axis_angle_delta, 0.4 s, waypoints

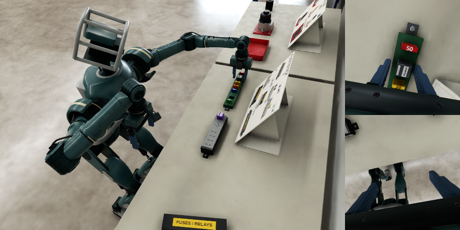R 327 -226 244, 0 0 -100, 0 -100 0, 110. L 502 500 41, 0 -1 -100, 100 1 0, 50. Base. Camera 786 -803 1012, -36 63 -69, 90 42 -8

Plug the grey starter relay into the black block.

right position: 0.0 0.0 0.0
left position: 0.0 -0.1 -0.4; rotation: 0.87 -0.48 -0.07 1.0
base: 0.0 0.0 0.0
